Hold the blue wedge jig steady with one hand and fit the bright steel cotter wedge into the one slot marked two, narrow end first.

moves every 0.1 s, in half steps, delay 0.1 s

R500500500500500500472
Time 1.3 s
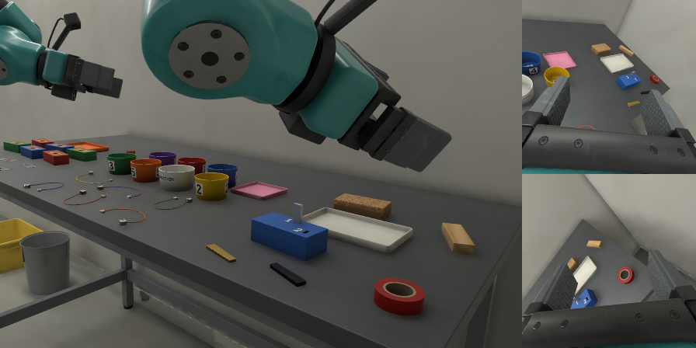C512 R535506351583534545528544415094 L434502455597521514518482403094

R500504511499504502500 L507504498500504500500
R496512528498508506500 L517512495499508502500
R493524549496514511500 L531522492499514504500
R492530563494518517500 L540528489501518504500
R492534574492522521500 L551534489501522504500
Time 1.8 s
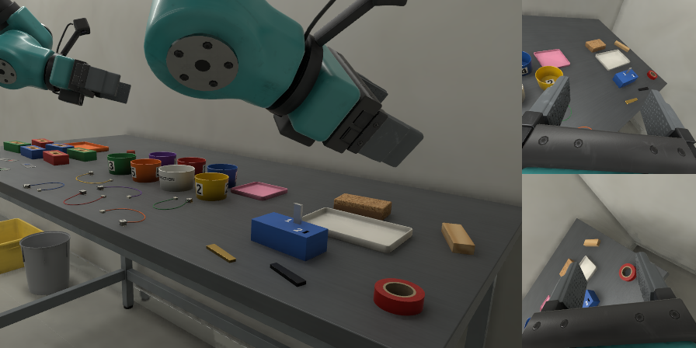C512 R534511360584542535516544411066 L440506454597523505510482402094

R489536577492524523500 L557538485501526504500
R489538577491526524500 L559542483501528504500
R488536572492526527500 L559544483502528505500
R490534569496524528500 L561544486504526506500
R490532569495524530500 L563544485504526506500
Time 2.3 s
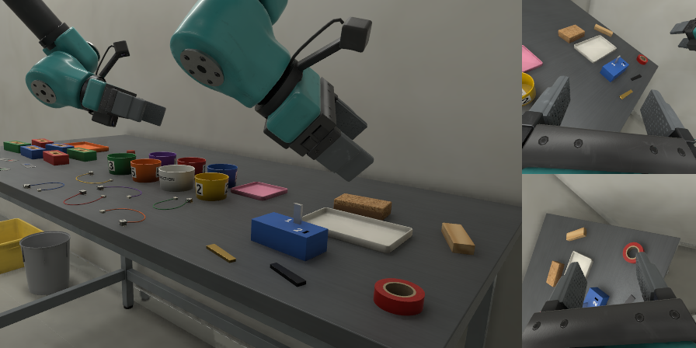C512 R531521382576564511481537409066 L458518449594529480484484403094

R489530564495522530500 L561544484504526506500
R489532564497520531500 L563546485504526506500
R489530560499520532500 L563544485507526505500
R489528558501518532500 L561542486507524505500
R489528560503518533500 L563544485507524505500
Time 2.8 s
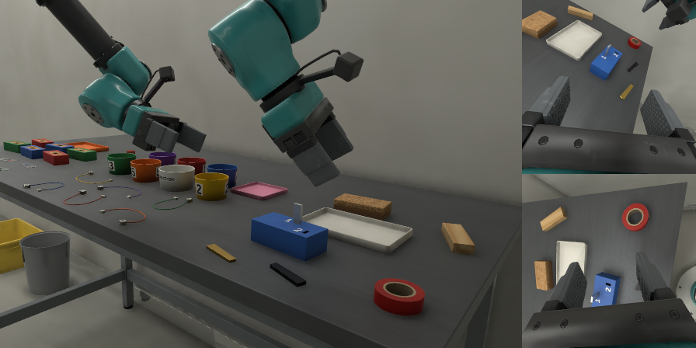C512 R528528397557582497457527414066 L473529445586534461463488408094

R487528559503516533500 L563546485508524503500
R488528557502514535500 L562546487509522503500
R488526555504514536500 L562544487509522503500
R488526555507512534500 L562544487511522504500
R488526557507510534500 L562546487512520502500
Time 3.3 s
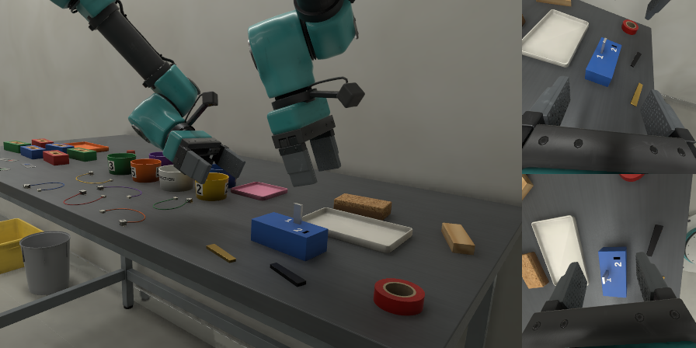C512 R524536415524597495438511422066 L492543440573542446443495418094

R489524553507508532500 L558542487510518502500
R492520546508508531500 L551538489510516502500
R493514536508506524500 L542530490508514501500
R495512526506504519500 L532524495506510502500
R496508516504502512500 L518514496
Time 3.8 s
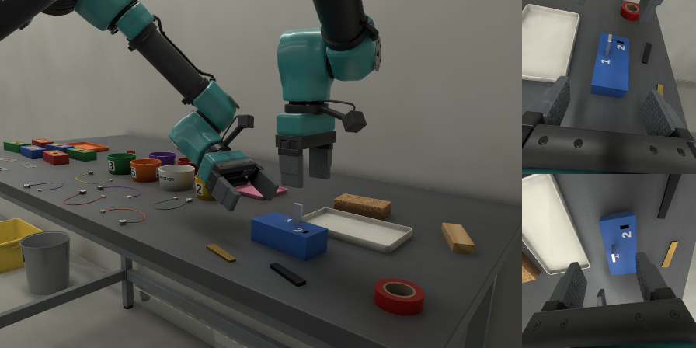C512 R522540425502600499433501426066 L503551438565546440433499426094

hold
L502500501503500499500
hold
R500500500500500500490 L500500500500500500500
R496508499 L495496496
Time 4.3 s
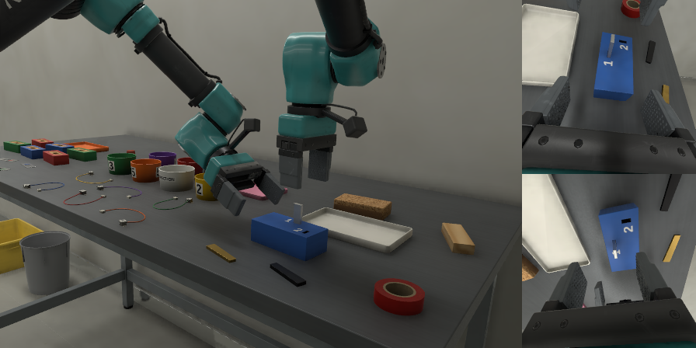C512 R522541426500600500432500426064 L504551438565547440432500426094

R492522497500500500460 L493488489500498500493
R489534494500500500464 L502498482
R491540497 L517524476500498500491
R492542497 L526540475
R496538499 L523538479500500500492
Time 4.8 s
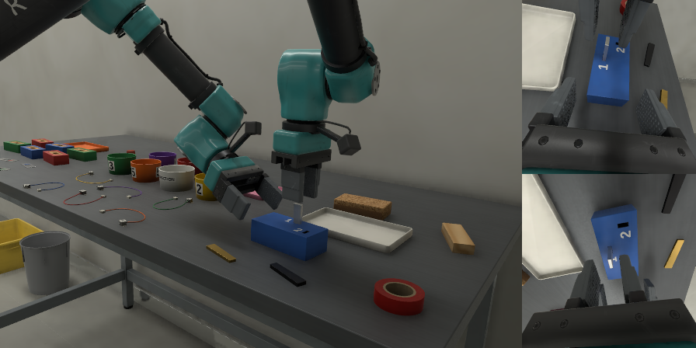C512 R520549425500600500432500426020 L507555433566547441433500425080

R500528500 L516528485
R500520500 L512520490
R500510500 L508510495
R500504500
hold
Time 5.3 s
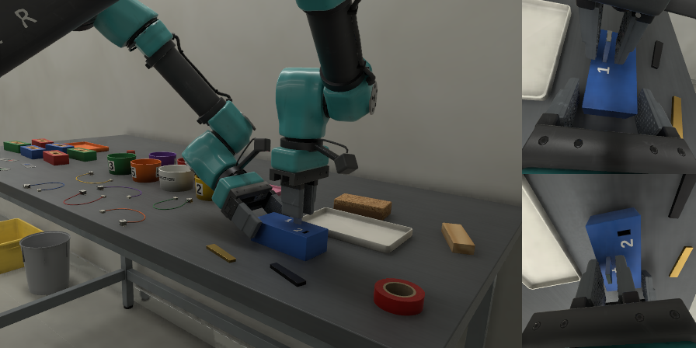C512 R520554425500600500432500426020 L510559430566547441433500426072

hold
R500500500500500500480 L500500500500500500478
hold
hold
hold
hold
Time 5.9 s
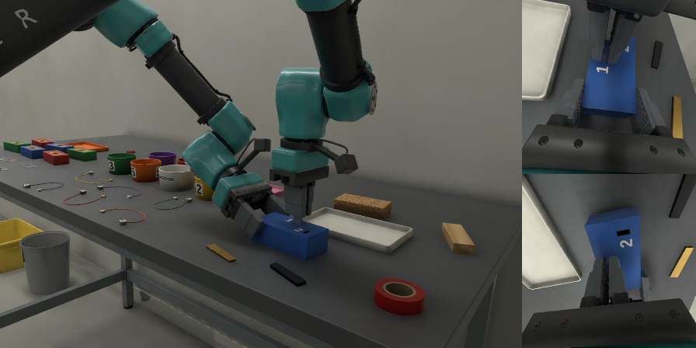C512 R520554425500600500432500426004 L510559430566547441433500426060

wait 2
R500494500
R500486500
R498470499
R498462499
R500458500
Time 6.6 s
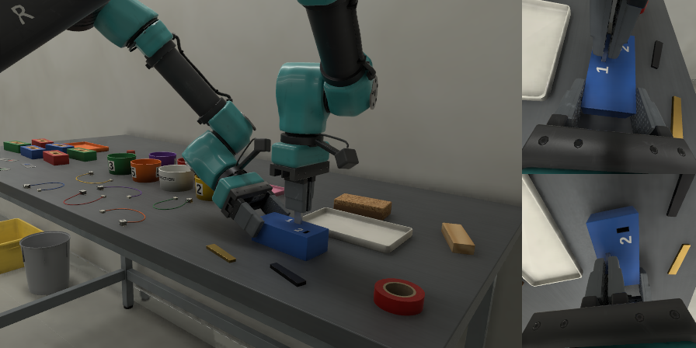C512 R520550425500600501432500426004 L510559430566547441433500426060

R501456498
R501464498500494500500
R501478496501484498500
R502488494501474498500
R501492492500468500500
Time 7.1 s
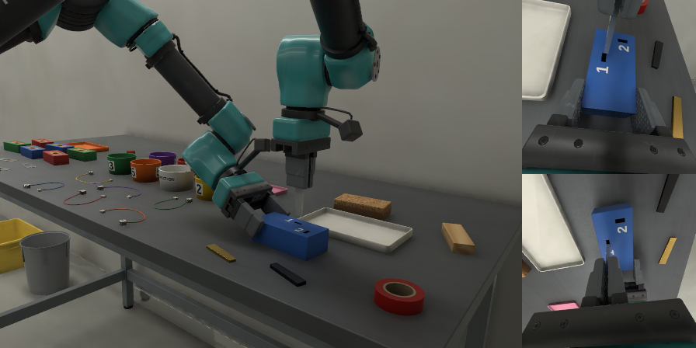C512 R520541424501600501439501421004 L510559430566547441433500426060

R501496492500464500500
R503498492500464500500
R503498491500462500500
R502500490500462500500
R501500492499464497500
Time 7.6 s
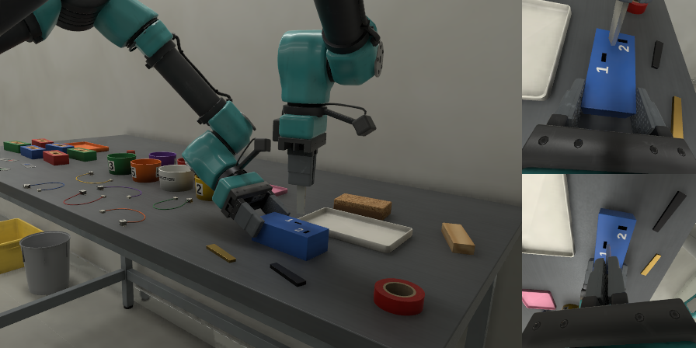C512 R520540422500600501469501405004 L510559430566547441433500426060

R503502492498464499500
R503502492500464500500
R502502490500462500500
R502500490500464500500
R503502492500464500500
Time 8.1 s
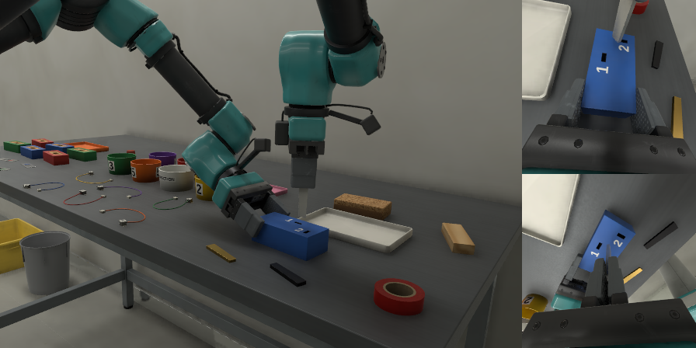C512 R521541419500600501507501400004 L510559430566547441433500426060

R503504492498462499500
R503504492498462499500
R503504491500464500500
R502502490500464500500
R502502490500464500500
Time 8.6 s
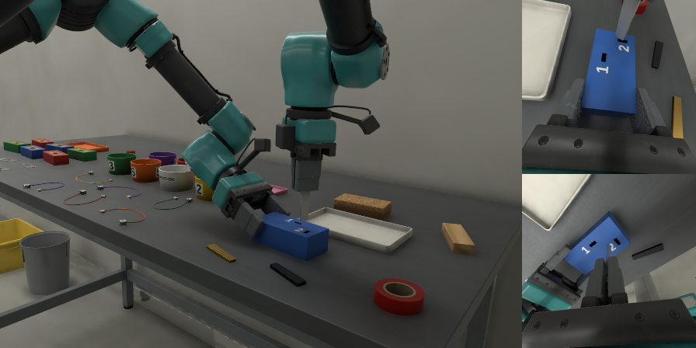C512 R521542417500600500541500409004 L510559430566547441433500426060

R503502492500462500500
R503504491500462500500
R503502492498464499500
R503502492498468499500
R500502494499474502500
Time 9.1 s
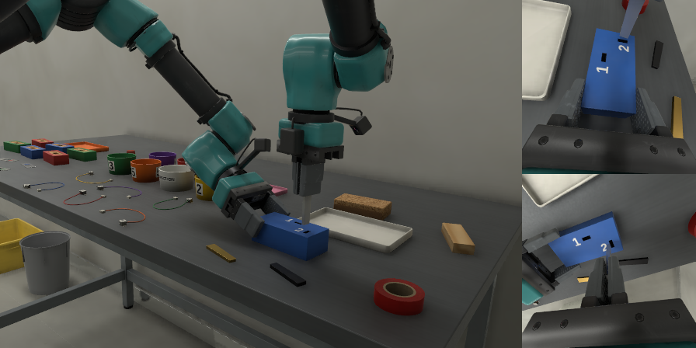C512 R522542415500600500569500428004 L510559430566547441433500426060

R501500496499486502500
R500500500500494500500
R500500500
hold
hold
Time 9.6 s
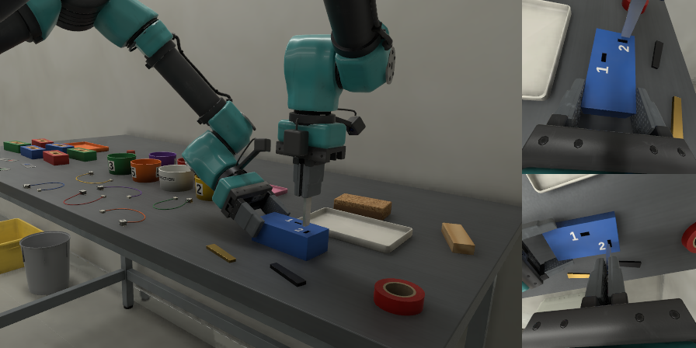C512 R522542414500600500574500433004 L510559430566547441433500426060

R500504500
R500512500
R502514501
R502512501
R500510500
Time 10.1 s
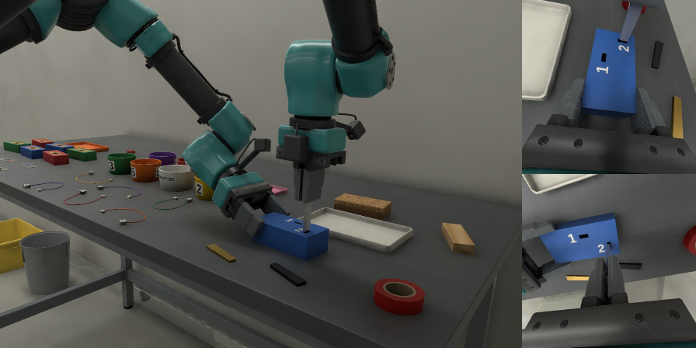C512 R522545414500600500574500433004 L510559430566547441433500426060

R500510500
R500508500
hold
hold
R499502502
R500508500
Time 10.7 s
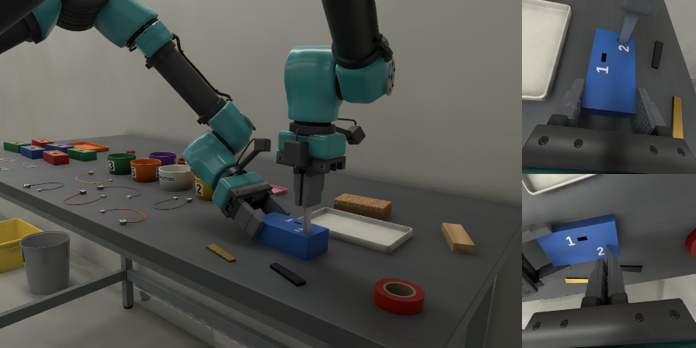C512 R522546414500600500574500433004 L510559430566547441433500426060

R500518500
R500524500
R500526500
R500524500
R500524500
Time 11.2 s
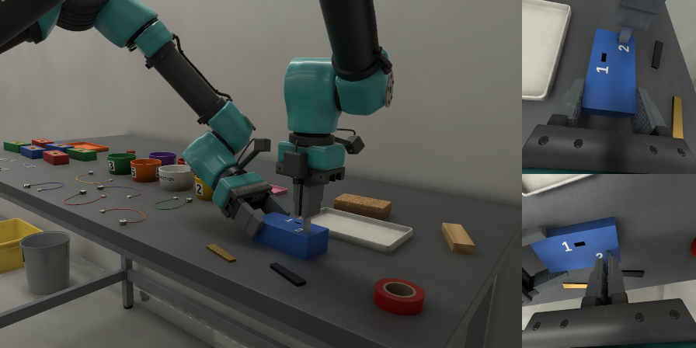C512 R522553414500600500574500433004 L510559430566547441433500426060

R500520500
R500516500
R500518500
R500522500
R500524500
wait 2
R500514500
R500506500
R500500500
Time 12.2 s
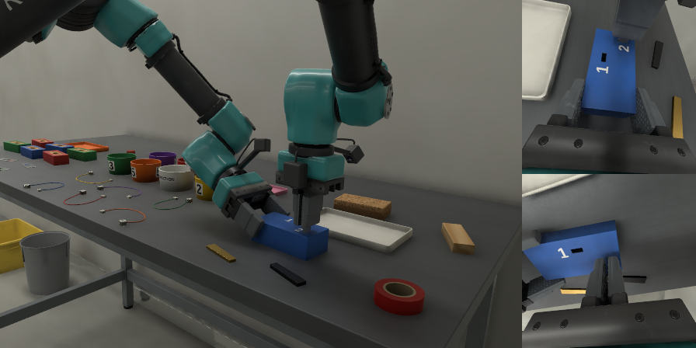C512 R522555414500600500574500433004 L510559430566547441433500426060

R500494500
hold
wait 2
R500498500
R500500500500500500515 L500502500500500500512
R500500500
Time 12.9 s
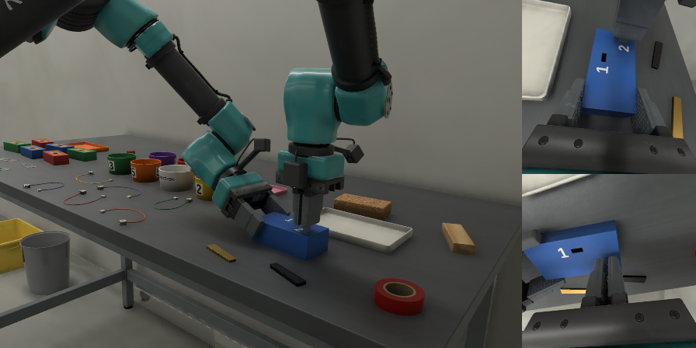C512 R522554414500600499574500433014 L510560430566546441433500426069

hold
hold
R500498500500500500520 L497498501500500500516
R500488500 L492490505
R500474500 L487480512
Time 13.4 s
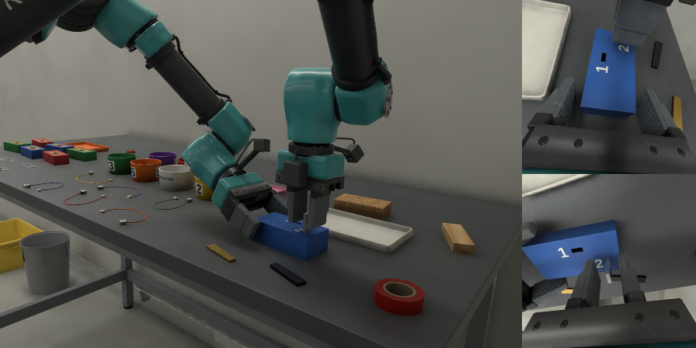C512 R522553414500600500574500433037 L509559431566546441433500426088

R500454500 L480470518
R500440500 L472464524
R500424500 L467458526
R500418500 L468454529
R498422499 L468456529
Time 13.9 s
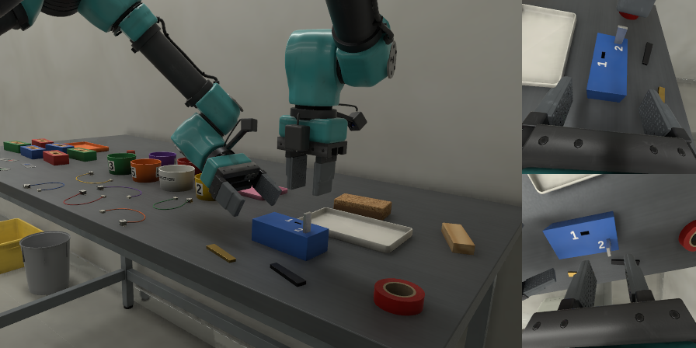C512 R522534414500600500574500433039 L501547438566546441433500425088

R500434500 L472462524
R500446500 L478470520
R500462500 L484480513
R500480500 L492488505
L497496501
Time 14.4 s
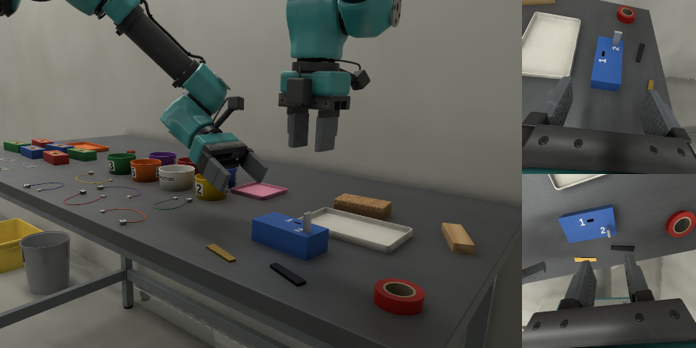C512 R522523414500600500574500433039 L496541442566546441433500426088

hold
hold
R500500500
hold
hold
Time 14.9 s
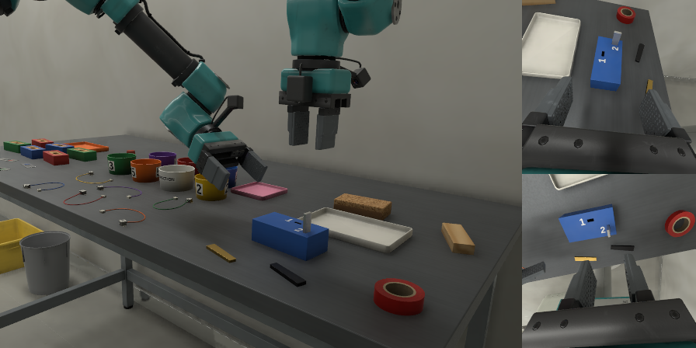C512 R522523414500600499574500433039 L496541442566546441433500426088

hold
hold
hold
hold
hold
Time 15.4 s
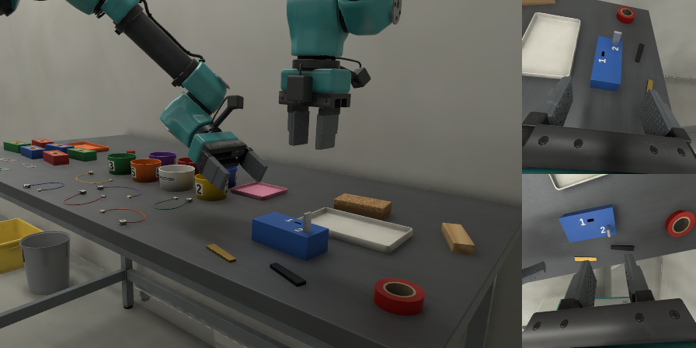C512 R522523414500600500574500433039 L496541442566546441433500426088

done
